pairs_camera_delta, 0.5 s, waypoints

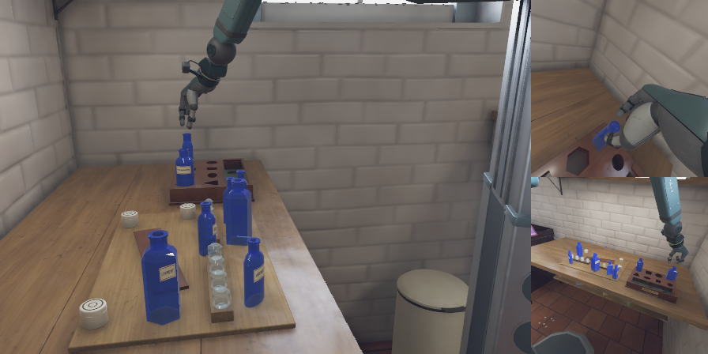R -226 -154 1235, -20 97 15, -51 -24 82, 22, tips 15 21 125, 15 72 125, 6 44 74. Camera 1159, 0 -96 -28

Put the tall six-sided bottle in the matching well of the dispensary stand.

position x=+12 y=+1 z=-111 rotation rx=+1.2 ry=-8.6 rz=-4.7 grip=+1 thumb thumb_x=+0 thumb_y=+0 thumb_z=+0 index index_x=+0 index_y=+1 index_z=+0 middle middle_x=+0 middle_y=+0 middle_z=+0
